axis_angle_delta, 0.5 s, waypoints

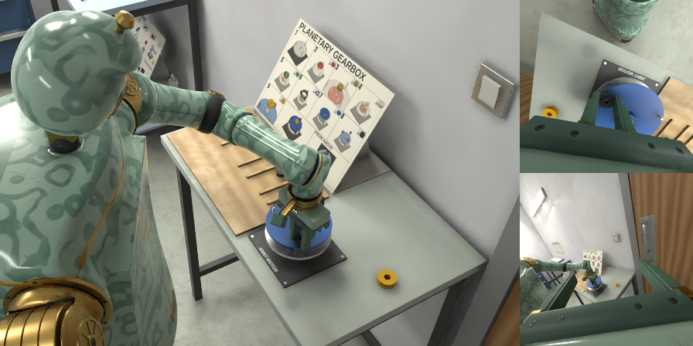R 413 -332 1318, 39 92 -7, 92 -39 -6, 110. L 402 211 910, -1 0 -100, -56 83 1, 25. Base. Camera 256 -589 1867, 5 73 -69, 100 -7 0

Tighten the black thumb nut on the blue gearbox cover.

right position: 0.1 0.0 0.0
left position: 0.1 -0.1 0.0; rotation: -0.01 0.00 -1.00 68.0; gripper: 0.0
base: 0.0 0.0 0.0
